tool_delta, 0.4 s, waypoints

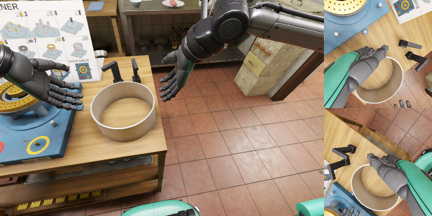R -30 237 313, -92 39 9, 39 86 31, 28, tips 69 87 87, 31 125 112, 5 134 119, -21 127 114, -45 107 98. L -200 236 288, 83 38 41, 48 -86 -17, 27, tips 69 -88 86, 31 -126 112, 5 -135 118, -20 -126 114, -45 -107 98. Base. Head -10 42. Camera 424, 2 78 63, 100 -3 0

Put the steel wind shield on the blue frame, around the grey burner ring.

R499503502500500500499t500500500i500499501m500499500r500500500l500499500 L497494500500500500499t500500500i500501501m500501501r500500500l501501500 B500500500
